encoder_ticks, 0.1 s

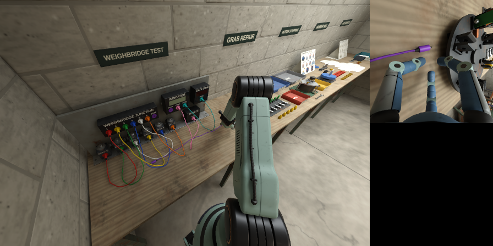R joints 41 47 100 46 -15 34, 454 -489 895, 32 -59 -74, -60 -73 32, 29, tips 0 -22 147, 19 11 147, -20 11 146. Torso joints 310. Base. Camera 40 167 1567, 62 -38 -69, -52 -85 0
2516,2580,3189,2573,1876,2431,29,0,-22,147,19,11,147,-20,11,146,310,0,0,2048

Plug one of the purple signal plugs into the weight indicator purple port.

2514,2581,3186,2580,1875,2423,29,0,-22,147,19,11,147,-20,11,146,310,0,0,2048
